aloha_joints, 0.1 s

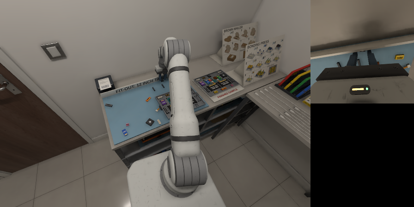R joints 13 55 69 0 55 -16, 720 -156 38, 0 0 -100, 4 -100 0, 30. Torso joints 492. Base. Head -17 52. Camera -4 128 697, 59 -18 -78, -29 -96 0
[0.232, 0.965, 1.205, 0.002, 0.969, -0.271, 0.27, 0.492, 0.000, 0.000, 0.000, -0.299, 0.899]

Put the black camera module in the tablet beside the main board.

[0.232, 0.978, 1.208, 0.002, 0.952, -0.218, 0.27, 0.492, 0.000, 0.000, 0.000, -0.299, 0.899]
